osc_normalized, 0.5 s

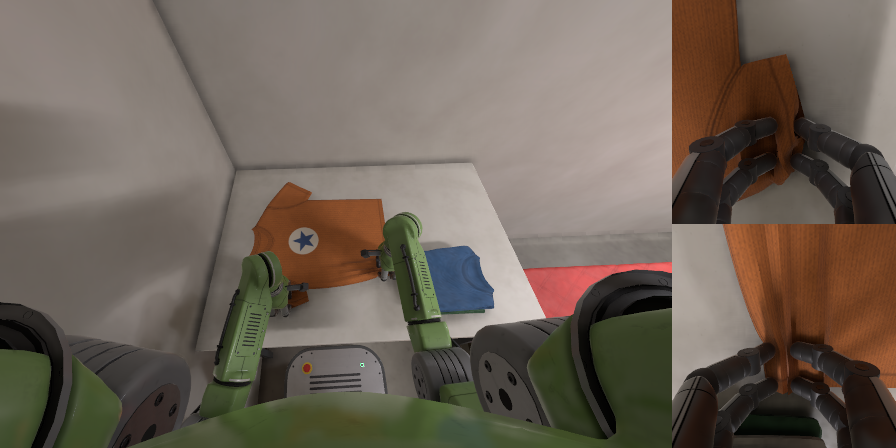R 395 -180 16, 1 0 -100, 100 1 1, 12, tips 18 -15 146, 18 13 145, -18 14 145, -18 -14 145. L 305 149 16, 0 0 -100, -100 0 0, 13, tips 18 16 146, 18 -14 146, -18 -14 146, -18 14 146. Base. Head -3 58. Camera 99 -4 779, 53 -3 -85, -5 -100 0

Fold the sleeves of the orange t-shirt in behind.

[0.024, 0.002, -0.002, 0.000, 0.000, 0.000, 1.00, 0.000, 0.106, -0.047, 0.000, -0.138, -0.077, 0.000, -0.139, -0.077, 0.000, 0.141, -0.077, 0.026, 0.001, 0.000, 0.000, 0.000, 0.000, 1.00, 0.000, -0.149, -0.069, 0.000, 0.209, -0.107, 0.000, 0.210, -0.108, 0.000, -0.210, -0.107, 0.000, 0.000, 0.000, 0.000, 0.000]
